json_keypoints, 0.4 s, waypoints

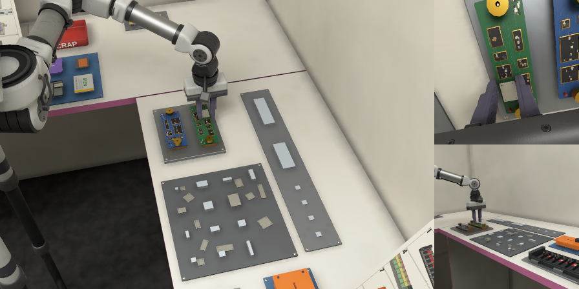R 687 149 34, 0 0 -100, -100 8 0, 25. Base. Camera 389 -861 1018, 21 65 -73, 95 -31 0
{"arm": {"points": [687.0, 149.1, 154.4, 709.3, 146.9, 34.3, 664.1, 150.5, 34.4]}, "base": [0.0, 0.0, 0.000]}

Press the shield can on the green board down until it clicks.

{"arm": {"points": [688.0, 163.9, 155.3, 710.3, 161.5, 35.3, 665.1, 165.2, 35.4]}, "base": [-0.1, 0.0, 0.000]}
